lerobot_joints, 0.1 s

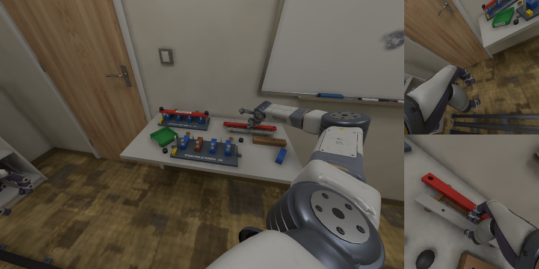R joints 95 89 -113 70 70 -44 47, 457 -759 12, 1 1 -100, 61 -79 0, 21, tips 15 28 124, 24 64 126, 6 64 125, -10 43 56, -22 42 51. L joints 73 51 -59 102 74 -74 14, 591 202 156, 0 0 -100, -84 54 0, 41, tips 15 -19 124, 24 -75 125, 7 -75 126, -10 -40 66, -21 -39 60. Torso joints 558. Base. Head -41 37. Camera 116 -57 527, 60 -52 -61, -66 -75 0
{"right_j1.pos": 94.9, "right_j2.pos": 88.7, "right_j3.pos": -112.8, "right_j4.pos": 69.7, "right_j5.pos": 69.9, "right_j6.pos": -43.8, "right_j7.pos": 47.5, "right_grip.pos": 22, "right_thumb_x.pos": 15.4, "right_thumb_y.pos": 27.8, "right_thumb_z.pos": 124.4, "right_index_x.pos": 24.1, "right_index_y.pos": 63.5, "right_index_z.pos": 125.7, "right_middle_x.pos": 6.0, "right_middle_y.pos": 64.0, "right_middle_z.pos": 125.1, "right_ring_x.pos": -9.9, "right_ring_y.pos": 42.7, "right_ring_z.pos": 55.6, "right_little_x.pos": -21.7, "right_little_y.pos": 41.5, "right_little_z.pos": 50.9, "left_j1.pos": 73.0, "left_j2.pos": 51.1, "left_j3.pos": -58.6, "left_j4.pos": 102.3, "left_j5.pos": 73.9, "left_j6.pos": -73.5, "left_j7.pos": 14.0, "left_grip.pos": 43, "left_thumb_x.pos": 14.6, "left_thumb_y.pos": -19.1, "left_thumb_z.pos": 124.3, "left_index_x.pos": 23.9, "left_index_y.pos": -74.8, "left_index_z.pos": 125.3, "left_middle_x.pos": 6.5, "left_middle_y.pos": -75.4, "left_middle_z.pos": 125.5, "left_ring_x.pos": -10.0, "left_ring_y.pos": -40.0, "left_ring_z.pos": 66.0, "left_little_x.pos": -20.9, "left_little_y.pos": -38.8, "left_little_z.pos": 59.8, "t1.pos": 558.1, "forward.pos": 0.0, "left.pos": 0.0, "turn_left.pos": 0.0, "pan.pos": -41.0, "tilt.pos": 37.5}

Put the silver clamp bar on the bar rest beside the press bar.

{"right_j1.pos": 94.3, "right_j2.pos": 88.5, "right_j3.pos": -113.0, "right_j4.pos": 69.5, "right_j5.pos": 70.5, "right_j6.pos": -42.8, "right_j7.pos": 47.4, "right_grip.pos": 6, "right_thumb_x.pos": 16.4, "right_thumb_y.pos": 32.8, "right_thumb_z.pos": 123.4, "right_index_x.pos": 24.1, "right_index_y.pos": 60.5, "right_index_z.pos": 124.7, "right_middle_x.pos": 6.0, "right_middle_y.pos": 62.0, "right_middle_z.pos": 124.1, "right_ring_x.pos": -10.0, "right_ring_y.pos": 42.6, "right_ring_z.pos": 55.5, "right_little_x.pos": -21.2, "right_little_y.pos": 41.1, "right_little_z.pos": 51.4, "left_j1.pos": 72.9, "left_j2.pos": 51.1, "left_j3.pos": -58.6, "left_j4.pos": 102.3, "left_j5.pos": 73.9, "left_j6.pos": -73.5, "left_j7.pos": 14.0, "left_grip.pos": 43, "left_thumb_x.pos": 14.7, "left_thumb_y.pos": -18.9, "left_thumb_z.pos": 124.3, "left_index_x.pos": 23.9, "left_index_y.pos": -74.2, "left_index_z.pos": 125.3, "left_middle_x.pos": 6.5, "left_middle_y.pos": -75.5, "left_middle_z.pos": 125.5, "left_ring_x.pos": -10.0, "left_ring_y.pos": -40.0, "left_ring_z.pos": 66.2, "left_little_x.pos": -20.6, "left_little_y.pos": -38.8, "left_little_z.pos": 59.8, "t1.pos": 558.2, "forward.pos": 0.0, "left.pos": 0.0, "turn_left.pos": 0.0, "pan.pos": -40.8, "tilt.pos": 37.5}
